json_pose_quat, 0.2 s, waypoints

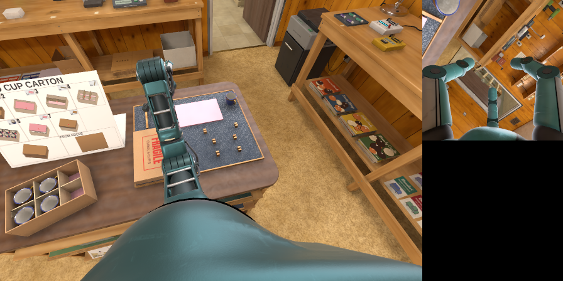R 704 46 218, 92 12 -37, 34 24 91, 71, tips 0 -44 152, 38 22 152, -38 22 152. Base. Camera 99 -16 658, 54 -12 -83, -23 -97 0
{"arm": {"position": [0.704, 0.046, 0.218], "rotation": [0.410, 0.486, 0.671, 0.383], "gripper": 0.071, "thumb": [0.000, -0.044, 0.152], "index": [0.038, 0.022, 0.152], "middle": [-0.038, 0.022, 0.152]}, "base": [0.000, 0.000, 0.000]}

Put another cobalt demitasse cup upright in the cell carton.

{"arm": {"position": [0.707, 0.019, 0.211], "rotation": [0.423, 0.454, 0.710, 0.334]}}
